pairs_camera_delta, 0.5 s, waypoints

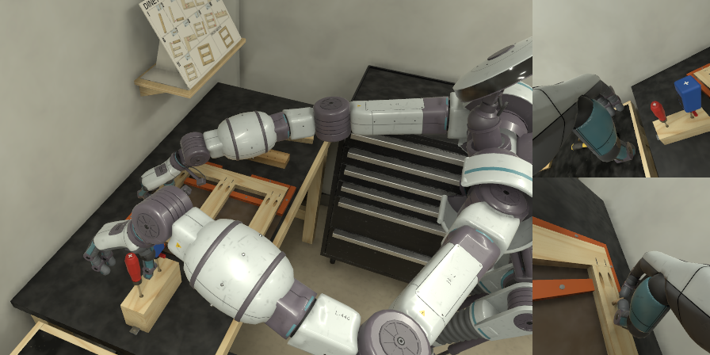R -379 64 1584, -27 53 81, -91 15 -40, 0, tips 24 46 133, 27 68 135, 9 56 78. L -299 193 1008, -4 74 67, 97 19 -15, 70, tips 21 -12 153, 30 -103 155, 6 -103 154. Base. Camera 1154, 3 -75 -66

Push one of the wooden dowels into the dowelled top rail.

R: position x=+0 y=+6 z=+4 rotation rx=+0.1 ry=-0.2 rz=+0.2 thumb thumb_x=+1 thumb_y=+6 thumb_z=-3 index index_x=+1 index_y=-5 index_z=-3 middle middle_x=+0 middle_y=+0 middle_z=+1 | L: position x=+0 y=+0 z=+0 grip=+1 thumb thumb_x=+0 thumb_y=-1 thumb_z=+0 index index_x=+0 index_y=+1 index_z=+0 middle middle_x=+0 middle_y=+0 middle_z=+0 | base forward=+0 left=+0 turn_left=+0.0
